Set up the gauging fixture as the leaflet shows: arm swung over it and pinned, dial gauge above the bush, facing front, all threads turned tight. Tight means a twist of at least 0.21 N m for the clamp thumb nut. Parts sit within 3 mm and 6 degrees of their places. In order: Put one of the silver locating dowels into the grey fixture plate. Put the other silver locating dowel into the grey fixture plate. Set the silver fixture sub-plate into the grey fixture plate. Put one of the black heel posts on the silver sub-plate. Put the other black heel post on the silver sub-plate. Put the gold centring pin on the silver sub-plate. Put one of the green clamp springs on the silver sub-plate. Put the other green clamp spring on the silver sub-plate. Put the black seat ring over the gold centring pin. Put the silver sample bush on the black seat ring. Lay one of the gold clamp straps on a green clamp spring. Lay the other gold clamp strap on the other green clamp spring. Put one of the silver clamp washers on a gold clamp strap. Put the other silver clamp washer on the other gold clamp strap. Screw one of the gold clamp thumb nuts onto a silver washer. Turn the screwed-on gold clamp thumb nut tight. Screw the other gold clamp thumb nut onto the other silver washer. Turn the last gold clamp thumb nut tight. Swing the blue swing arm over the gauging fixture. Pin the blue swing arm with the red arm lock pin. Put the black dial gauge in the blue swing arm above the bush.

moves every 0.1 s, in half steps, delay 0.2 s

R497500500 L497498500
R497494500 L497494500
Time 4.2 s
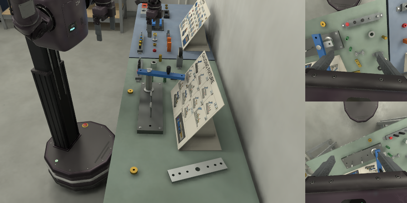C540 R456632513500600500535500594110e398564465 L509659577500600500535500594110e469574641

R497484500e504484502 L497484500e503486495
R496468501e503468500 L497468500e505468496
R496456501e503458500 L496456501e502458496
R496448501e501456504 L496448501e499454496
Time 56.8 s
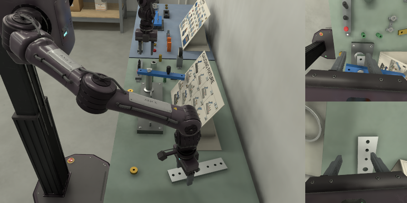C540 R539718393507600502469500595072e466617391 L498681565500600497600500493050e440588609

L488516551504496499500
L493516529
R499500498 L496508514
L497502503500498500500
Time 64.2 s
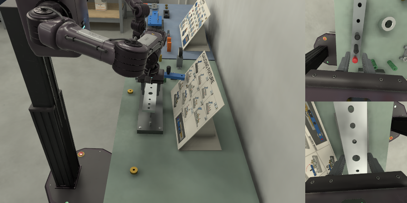C540 R505693488500600509400499505056e488602413 L488705581500600500600500497030e445597627

hold
hold
hold
hold
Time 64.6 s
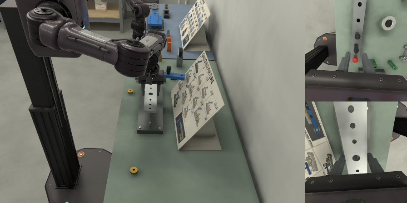C540 R506695489500600509400500503056e489603415 L488705581500600500600500497030e445596627

R499496498
hold
R500496497
hold
hold
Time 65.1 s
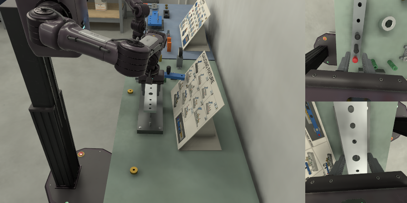C540 R506695489500600509400500503056e489603415 L488705581500600500600500497030e445596627

R499498498
R498500501
R498502504
R499502506502500499500
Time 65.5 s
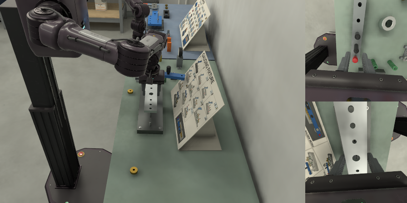C540 R506695489500600509400500503056e489604415 L488705581500600500600500497030e445596627

R499504506
R498506501
R499508498
R497508497
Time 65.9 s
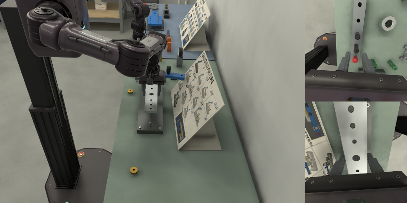C540 R506697491500600510400500503056e489605416 L488705581500600500600500497030e445596627

R497508497
R496508498
R497506500
R499502498
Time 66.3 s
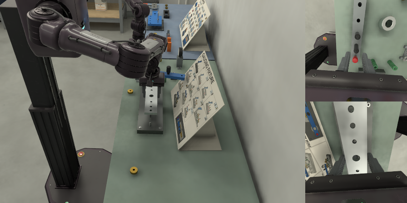C540 R506700490500600510400500503056e489606416 L488705581500600500600500497030e445596627

hold
hold
L497510500
L497526500
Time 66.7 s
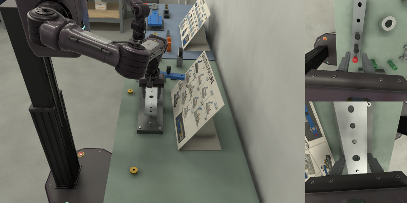C540 R506701491500600510400500503056e489606416 L488705581500600500600500497030e445596627

L497538500
L497542497
L497538497
L499528498502498499470
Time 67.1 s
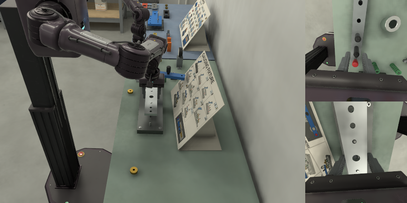C540 R506700491500600510400500503056e489606416 L488713581500600500600500497030e448599626

L499514498
L497506500
hold
hold
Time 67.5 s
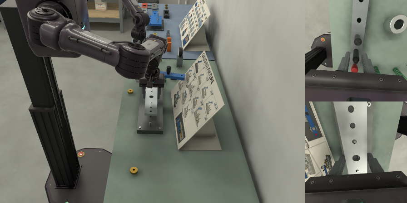C540 R506700491500600510400500503056e489606416 L488717581500600501600500498030e451600625

hold
hold
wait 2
R496510498
R496526498
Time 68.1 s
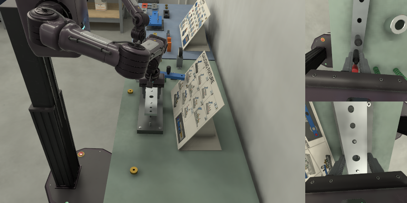C540 R506700491500600510400500503056e489606416 L488717581500600501600500498015e451600625

R497536497
R497538497
R496536498
R496530498 L497498497
